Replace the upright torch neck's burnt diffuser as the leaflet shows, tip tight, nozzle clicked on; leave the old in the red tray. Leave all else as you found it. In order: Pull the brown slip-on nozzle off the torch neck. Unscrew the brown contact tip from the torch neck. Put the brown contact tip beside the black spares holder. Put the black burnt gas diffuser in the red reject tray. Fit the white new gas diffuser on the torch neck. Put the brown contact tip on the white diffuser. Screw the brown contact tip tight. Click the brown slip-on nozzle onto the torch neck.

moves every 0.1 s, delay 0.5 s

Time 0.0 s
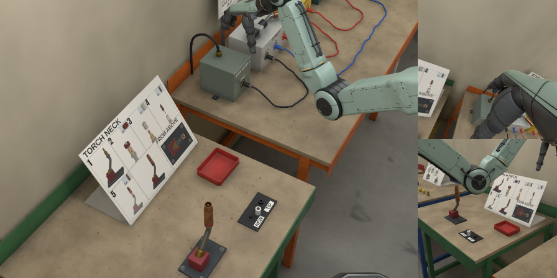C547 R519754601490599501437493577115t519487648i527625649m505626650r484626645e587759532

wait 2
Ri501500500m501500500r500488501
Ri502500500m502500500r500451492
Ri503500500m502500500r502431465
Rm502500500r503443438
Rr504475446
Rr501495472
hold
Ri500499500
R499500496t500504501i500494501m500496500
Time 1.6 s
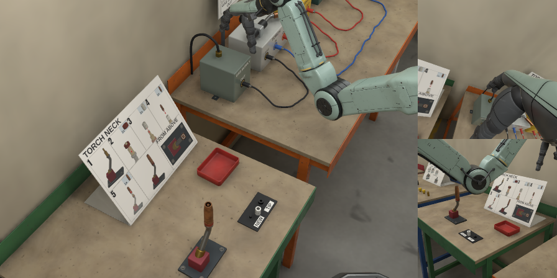C547 R519754600489599501437493577115t520488648i530622650m508625650r487548580e587760532

R491501447504486498500t500510500i500490500m500489500
R491502448504485498500t500511500i500490500m500490500
R490502448504484498500t500511500i500489500m500490500
R490502447505484498500t500510500i500489500m500490500
R490503447505484498500t500510500i500490500m500489500
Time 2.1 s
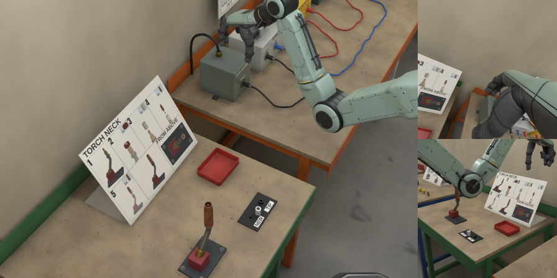C547 R516754581490599504429490570083t520504649i530605650m508608650r487548580e586766522

R491503447504483497500t500509500i500495500m500490500
R491503447504483497500t500508500i500497500m500495500
R490504447504484498500t500503500m500497500
R490506447505484498500t500499500
R491506447505484498500t500505499i500496499m500495499r500500498
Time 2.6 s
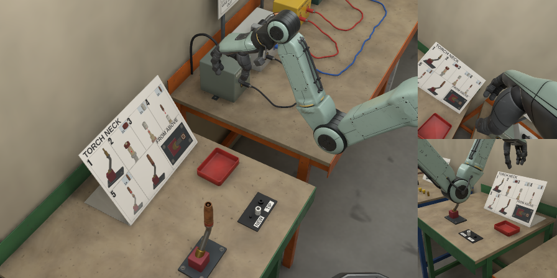C547 R511756552491599511412487545050t520520649i530587650m508591650r487548580e585773508

R491506447504484498500t500502500i501500500m500499500r500500499
R491508448504484498500m500501500
R491509448504483498500r500500501
R491511449504483498500
R491513449505484499500
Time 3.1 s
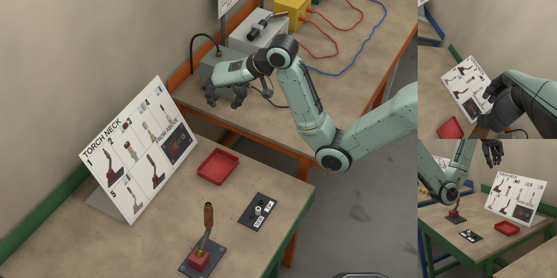C547 R506758523491598519402488515038t520527649i530584650m508584650r487548580e585777495

R491515450505484499500
R492519451504484498500
R492523453504484498500
R493528458504486499500
R495533464503489499500
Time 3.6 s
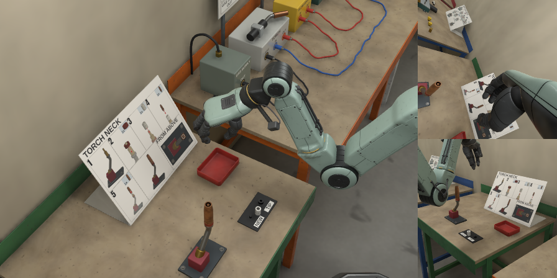C547 R501763495487596525402492483037t520528649i531584650m508584650r487548580e586779482

R496534474501492500500
R498532485500495500500
R499525494500497500500
R499515499
R500508500
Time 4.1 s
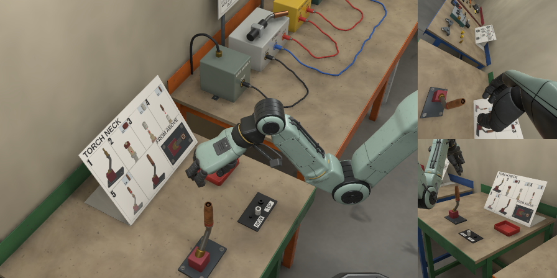C547 R497777470484594530410498457037t520528649i531584650m508584650r487548580e592783472

R500503500
R500501500
hold
hold
R500505503
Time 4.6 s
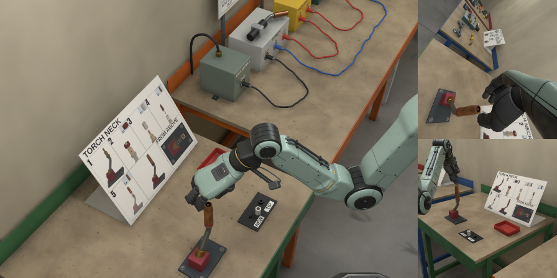C547 R496789466482594530412498452037t520528649i531584650m508584650r487548580e599785472

R500511504
R500517504
R500521503500501501500
R500522502
R501520500t500503500i500498500m500498500
R500515500t500506500i500494500m500495500
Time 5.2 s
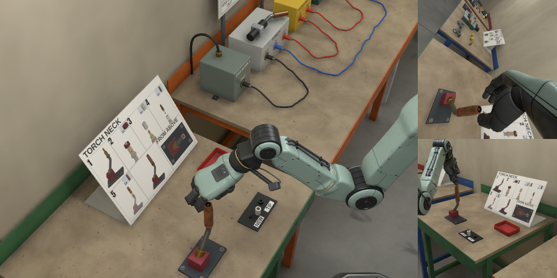C547 R496790466482594529412498452037t520528649i531584650m508584650r487548580e600786472

R500510500
R500506500500499500500t500505500i500494500m500495500
Rt500504500i500494500m500495500
Rt500504500i500494500m500495500
Rt500505500i499499500m500495500
